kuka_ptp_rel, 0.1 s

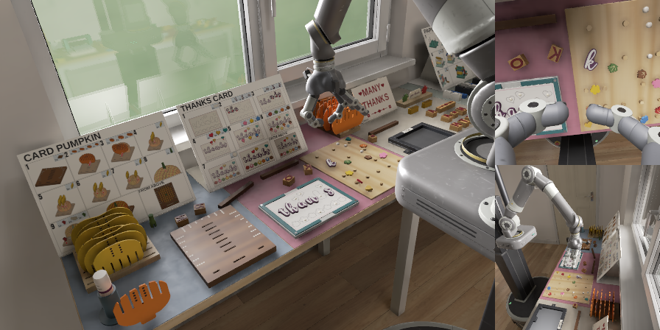R joints -22 35 -29 106 7 52 64, 586 -20 184, -1 -3 -100, -10 -99 3, 18, tips 0 -22 158, 30 125 157, 0 20 160, -30 125 157. Torso joints 782. Base. Camera -277 681 701, 78 -37 -51, -48 -87 -10

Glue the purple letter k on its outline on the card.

PTP_REL {A1 1.50, A2 3.52, A3 0.13, A4 -1.85, A5 3.11, A6 -1.14, A7 2.61}
GRIP(18.6)
